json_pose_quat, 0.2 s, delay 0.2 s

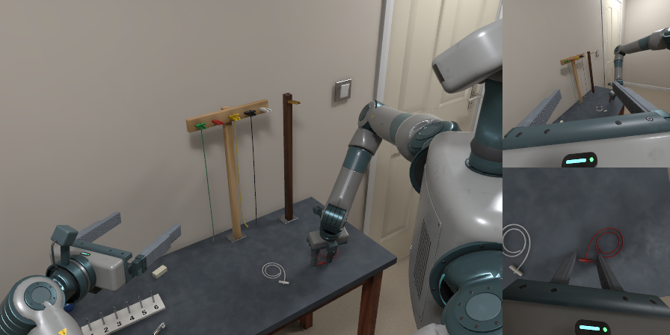R 336 -521 15, 15 -27 -95, -87 -49 0, 50. L 637 45 548, -12 -98 -16, -99 12 1, 128. Camera 257 592 1003, 24 -85 -48, -97 -25 -5
{"right": {"position": [0.336, -0.521, 0.015], "rotation": [0.080, 0.853, -0.498, 0.135], "gripper": 0.050}, "left": {"position": [0.637, 0.045, 0.548], "rotation": [0.485, 0.508, -0.569, 0.428], "gripper": 0.128}}

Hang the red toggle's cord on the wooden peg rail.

{"right": {"gripper": 0.000}, "left": {"position": [0.638, 0.045, 0.548]}}
